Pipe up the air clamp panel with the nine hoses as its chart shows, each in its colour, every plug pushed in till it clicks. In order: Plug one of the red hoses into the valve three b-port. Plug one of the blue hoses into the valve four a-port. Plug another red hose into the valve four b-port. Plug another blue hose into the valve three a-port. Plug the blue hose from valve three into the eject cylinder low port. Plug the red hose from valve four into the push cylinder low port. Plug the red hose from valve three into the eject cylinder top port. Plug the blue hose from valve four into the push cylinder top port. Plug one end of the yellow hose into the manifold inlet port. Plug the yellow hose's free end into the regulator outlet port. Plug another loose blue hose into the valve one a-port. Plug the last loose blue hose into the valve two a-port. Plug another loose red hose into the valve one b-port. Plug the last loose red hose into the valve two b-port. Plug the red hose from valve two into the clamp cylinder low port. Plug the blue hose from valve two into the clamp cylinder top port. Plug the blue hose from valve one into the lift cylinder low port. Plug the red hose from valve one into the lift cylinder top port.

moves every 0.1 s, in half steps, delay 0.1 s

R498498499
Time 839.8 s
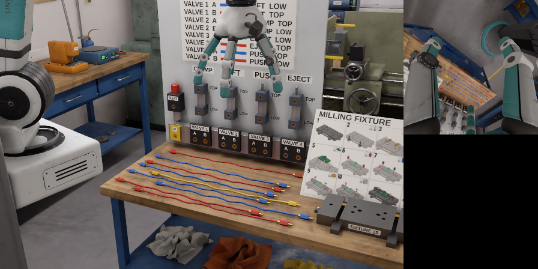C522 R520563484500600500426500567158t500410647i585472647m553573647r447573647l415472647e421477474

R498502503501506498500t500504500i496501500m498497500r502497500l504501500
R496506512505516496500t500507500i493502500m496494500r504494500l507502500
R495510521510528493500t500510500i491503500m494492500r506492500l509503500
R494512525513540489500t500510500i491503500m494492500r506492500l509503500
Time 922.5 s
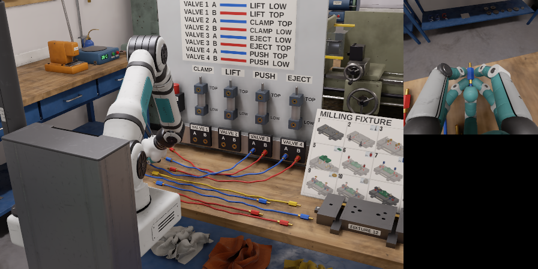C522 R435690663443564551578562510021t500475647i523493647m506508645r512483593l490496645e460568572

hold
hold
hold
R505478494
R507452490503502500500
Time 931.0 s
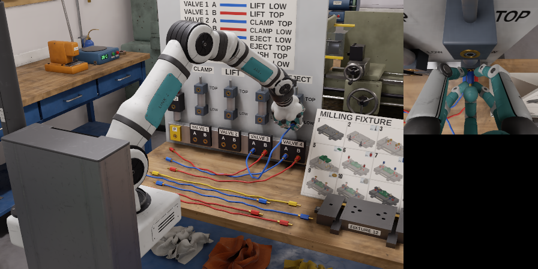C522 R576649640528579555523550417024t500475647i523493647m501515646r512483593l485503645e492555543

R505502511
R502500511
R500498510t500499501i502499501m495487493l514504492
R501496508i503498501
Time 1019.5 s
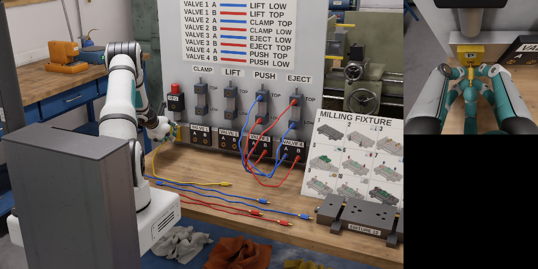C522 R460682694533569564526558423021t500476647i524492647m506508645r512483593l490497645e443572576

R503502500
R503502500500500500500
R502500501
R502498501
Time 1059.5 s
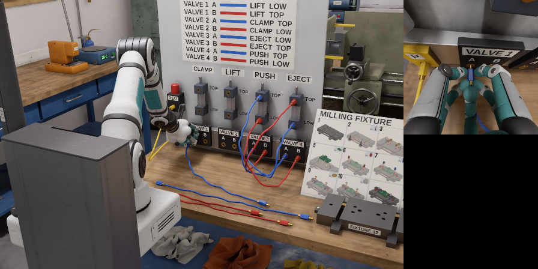C522 R482683685540569560531552420022t500476647i523493647m505510645r512483593l489498645e452569574

R508490516
R510490517m494489493l512501493
R508492516m495488493l513500493
R509492514m495488493l512500493
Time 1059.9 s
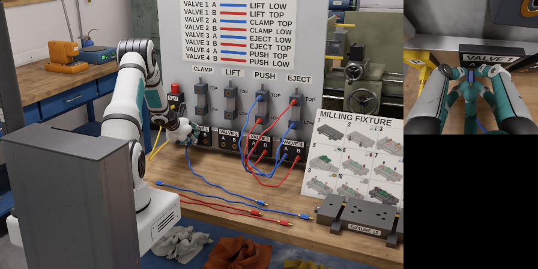C522 R483682687540570560531551420023t500476647i523493647m503513645r512483593l487501645e453570574

hold
Rl512501494
hold
hold
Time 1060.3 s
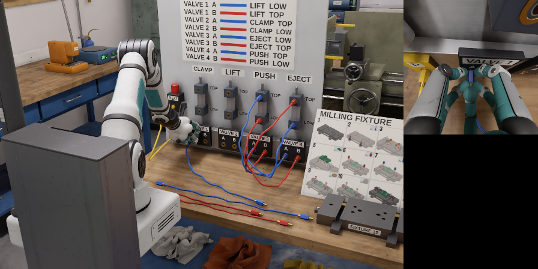C522 R483682688539570560531551420023t500476647i523493647m503513645r512483593l487501644e453570574

R502498501
R498502493
R495504489
R497504488
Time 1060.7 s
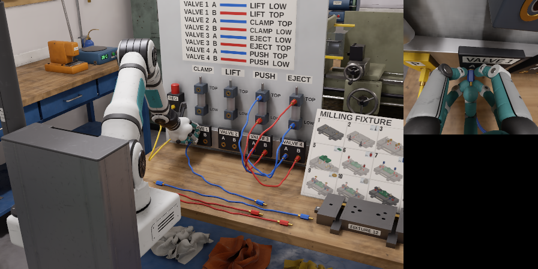C522 R483682687540569560531551420022t500476647i523493647m505511645r512483593l489499645e453570574

hold
Rm491494494l508507494
hold
hold
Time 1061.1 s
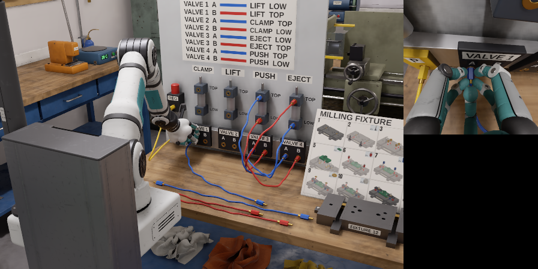C522 R483683687540569561531552420021t500476647i523493647m507508645r512483593l491496644e453570574

Rm505506500l492497500
hold
Rm505506500
Rm502503501l495498501
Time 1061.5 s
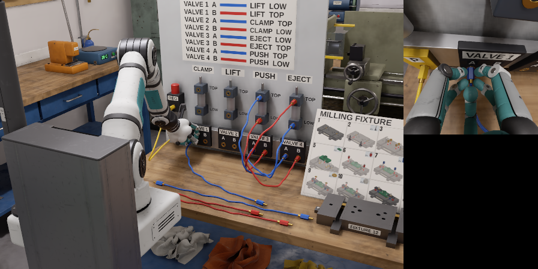C522 R483683686540569560531552420024t500476647i523493647m509511644r512483593l487495644e453570574

Rm499499502l500501502
Rm497498502l503502502
hold
hold
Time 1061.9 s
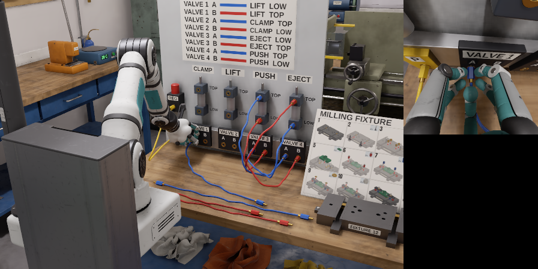C522 R483683686540569560531552420025t500476647i523493647m511513646r512483593l484494646e452569574

Rm499499500
hold
hold
R498490493
R492480487
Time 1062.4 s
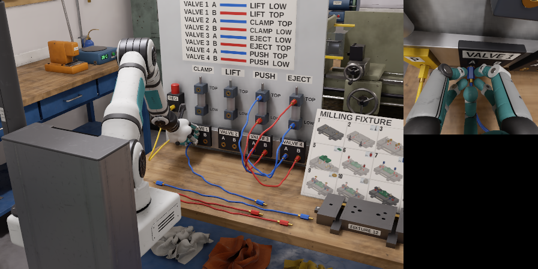C522 R483683686540569560531552420024t500476647i523493647m509512647r512483593l486495646e453569574

R488466479
R485458469498498499500
R494456451494488498500
R505458432488476499500
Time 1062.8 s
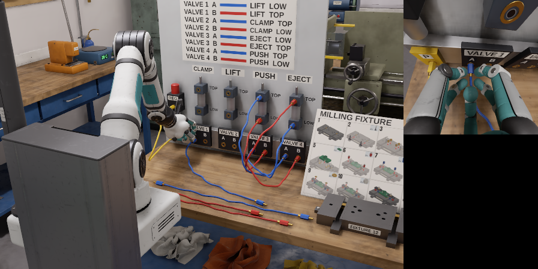C522 R480676681539569561533551420024t500476647i523493647m509512647r512483593l486495646e451564570

R508468422484464501500
R505478419483456500500
R499488420484452501500
R496494420486448502500
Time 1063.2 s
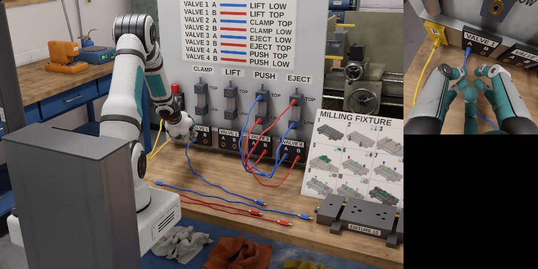C522 R480670666523576561554542427024t500476647i523493647m509512647r512483593l486495646e455551558

R496502418488448503500
R496506418490448503500
R495508419495448504500
R493510421495448506500
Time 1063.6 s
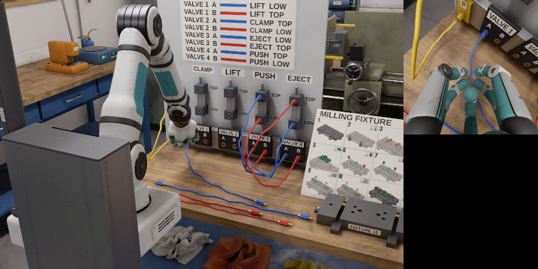C522 R478670650499581559577538449024t500476647i523493647m509512647r512483593l486495646e460544547

R492512422499448509500
R492516422500448510500
R493518425503448512500
R493524425504448515500
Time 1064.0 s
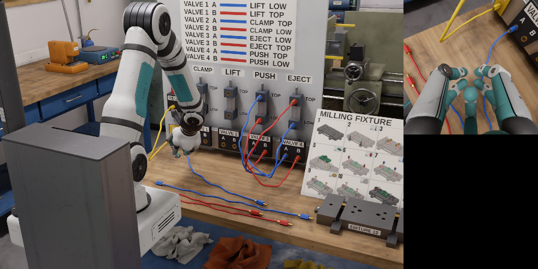C522 R476673633473580554588542481024t500476647i523493647m509512647r512483593l486495646e466542542

R493528428506450519500
R494532434506452522500
R495538442509456521500
R497540453509464521500
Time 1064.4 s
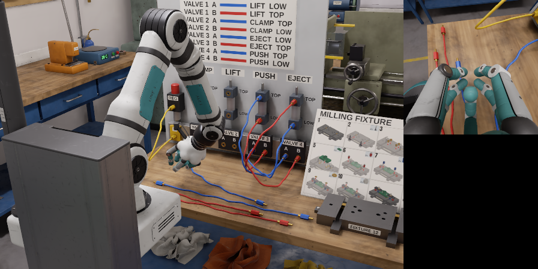C522 R473679619446572543583554514024t500476647i523493647m509512647r512483593l486495646e476547545

R498538469505476516500
R499532482502486511500
R499520492
hold
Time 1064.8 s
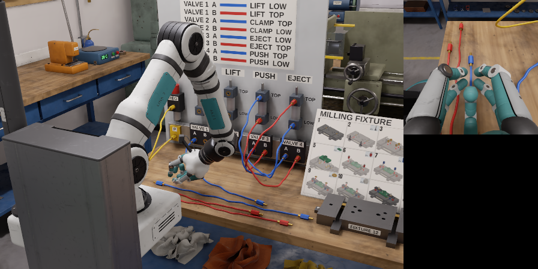C522 R473686613432564536573562528024t500476647i523493647m509512647r512483593l486495646e485556551

hold
hold
R479508509
R459516519500498500500
R448520524
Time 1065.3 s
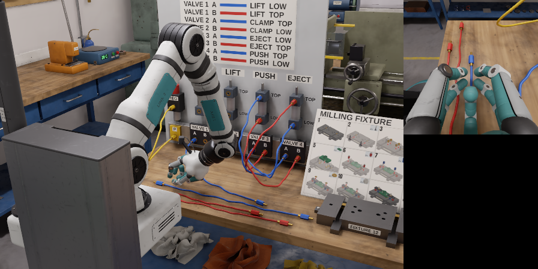C522 R471687614432564536573562528024t500476647i523493647m509512647r512483593l486495646e485557552

R453520523
R467522515
R480522507
R492516501
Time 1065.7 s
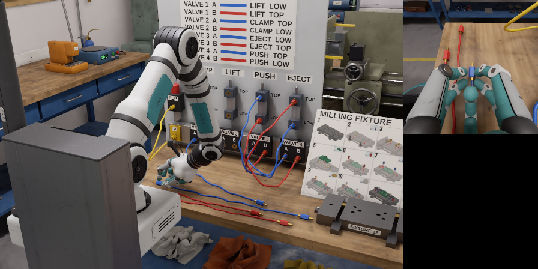C522 R461693619432565535573562529024t500476647i523493647m509512647r512483593l486495646e481561558

R497512498
hold
Rm499502501l499502501
Rm497504502l498504502
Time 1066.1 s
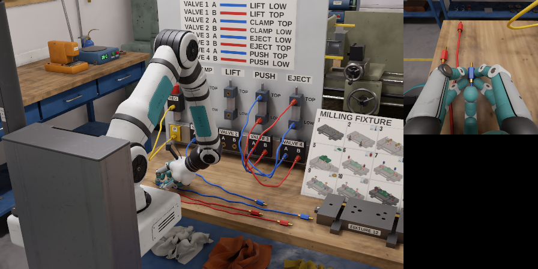C522 R460695619432564535573562529023t500476647i523493647m509510646r512483593l488494646e482562560

Rm496506502l497505503
Rm496508502l495507503
R498496499m495509502l494507502
R497492500m495510501l492507501
R496496502
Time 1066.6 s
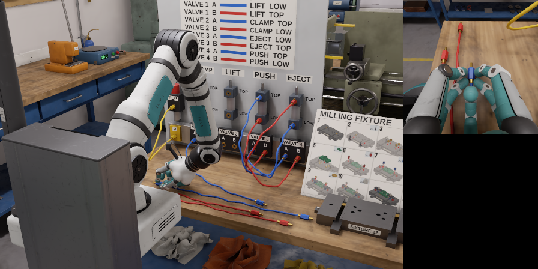C522 R460694619432564535573562529023t500476647i523493647m508512647r512483593l488496648e481562560

Rm504497499l500496498
R500506500m508494499l502493498
R500510500m510492499l504491497
R500506497m502498500l502498500
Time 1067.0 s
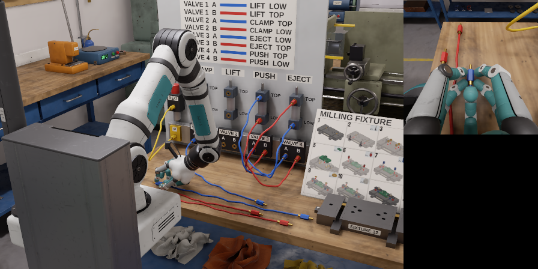C522 R460695620432564535573562529024t500476647i523493647m509511646r512483593l486495646e481562560

Rm497502501l500502501
Rm495504501l499504502
Rm494504500l498505501
Rm491506500l497508501
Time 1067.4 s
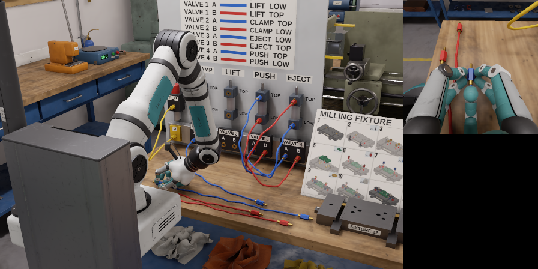C522 R460695620432564535573562529024t500476647i523493647m512509647r512483593l488492646e481563560

Rm488495496l509509496
Rm485491490l514511490
Rm484491490
Rm488494492l509507492
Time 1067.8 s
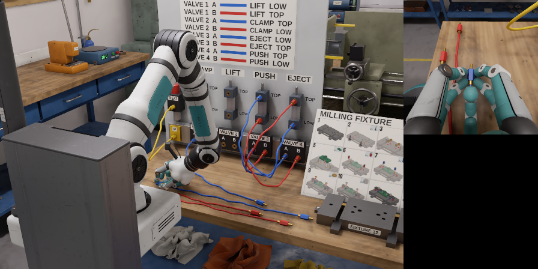C522 R460695620432564535573562529021t500476647i523493647m507508646r512483593l490496646e481563560

Rm488495493
Rm489495494l509507494
Rm489496494
Rl509507494
hold
hold
R500498497
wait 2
R502496497
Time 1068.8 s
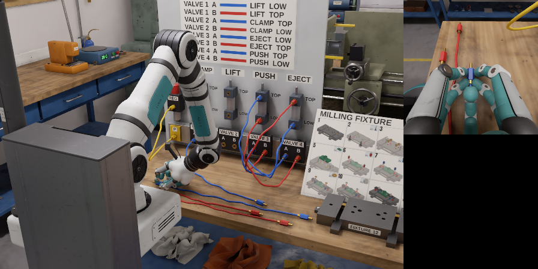C522 R460695620432564535573562529021t500476647i523493647m506508645r512483593l490496645e481563560

R502494497
R500492497
R500486497
R501478498
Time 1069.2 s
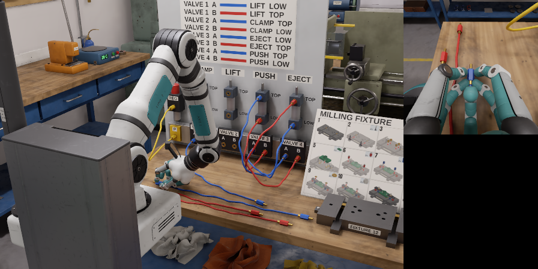C522 R460694620432564535573562529021t500476647i523493647m505510645r512483593l489498645e481562560

R501472498
R500470497
R500478497
hold
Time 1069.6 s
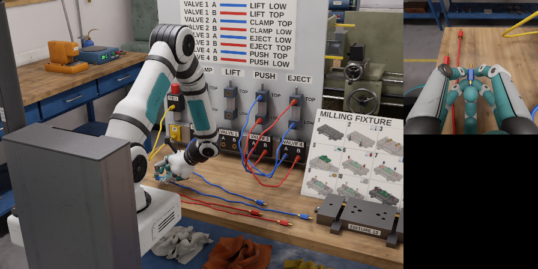C522 R460689620432565535573562529021t500476647i523493647m505510645r512483593l489498645e479558557

hold
hold
R504484501498502496500
R510470507496508492500
R518466513492518487500
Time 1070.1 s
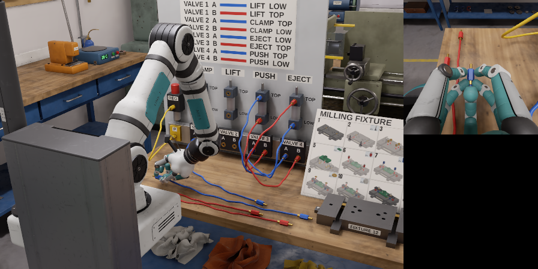C522 R460688620433565535574561528021t500476647i523493647m505510645r512483593l489498645e479557556

R524470518489524482500
R528472523488528479500
R529478524487530481500
R531482525490532483500
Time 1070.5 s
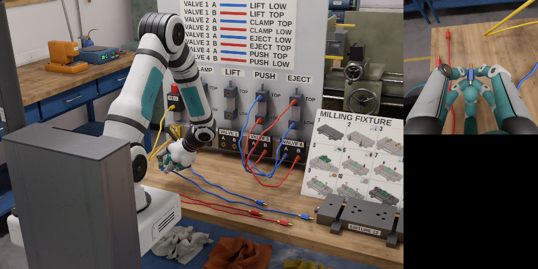C522 R465682625447575539584553511021t500476647i523493647m505510645r512483593l489498645e473549550

R532482528492532484500
R533484526493534485500
R533488526495534484500
R534490528498536486500
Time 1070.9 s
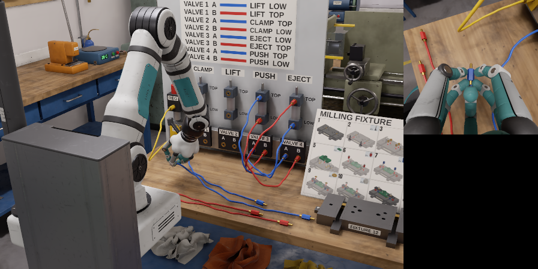C522 R472679631467583544589543487021t500476647i523493647m505510645r512483593l489498645e468545546

R536490529499536487500
R534492528500536490500
R534492528503536490500
R536494529504536491500
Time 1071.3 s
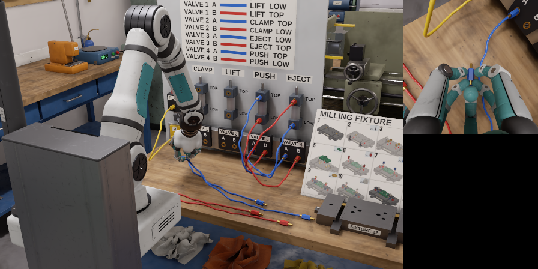C522 R480677638487586549586535463021t500476647i523493647m505510645r512483593l489498645e465544546

R535494530504536491500
R536496532506536492500
R536496532509536491500
R536500529510536493500
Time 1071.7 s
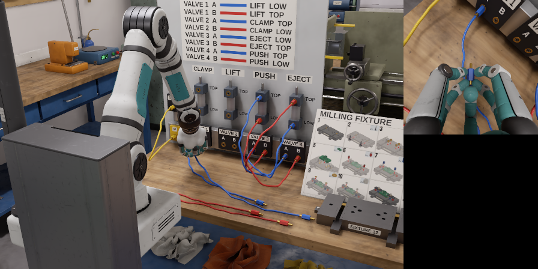C522 R488676645506585553575531442021t500476647i523493647m505510645r512483593l489498645e464546549

R535502530510536493500
R537502534513534492500
R537504534515534493500
R536504536516534495500
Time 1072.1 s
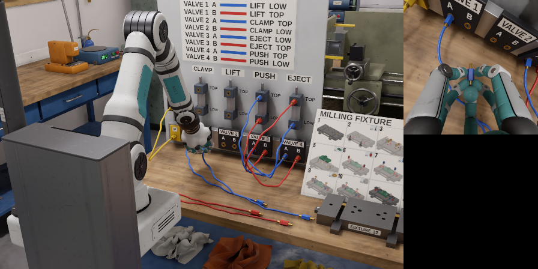C522 R496677652524580555560533427021t500476647i523493647m505510645r512483593l489498645e463549554

R534506535516532495500
R532512534516530495500
R529514531516526495500
R524516528512518497500
